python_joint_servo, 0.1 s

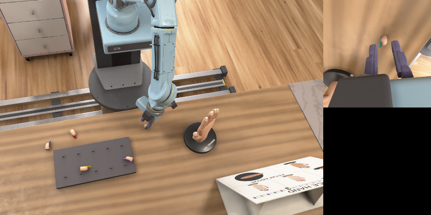R joints -15 46 -15 96 -14 37 59, 631 4 54, 13 -23 -96, -87 -50 0, 24. Torso joints 497. Base. Camera 1141 -174 1129, -46 20 -87, 23 97 10
arm.servo_j([-0.266, 0.804, -0.270, 1.678, -0.252, 0.652, 1.036])
arm.gripper.move(0.024)
torso.move(0.497)
base.move(0.000, 0.000, 0.000)

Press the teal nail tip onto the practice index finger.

arm.servo_j([-0.275, 0.834, -0.276, 1.689, -0.232, 0.596, 1.071])
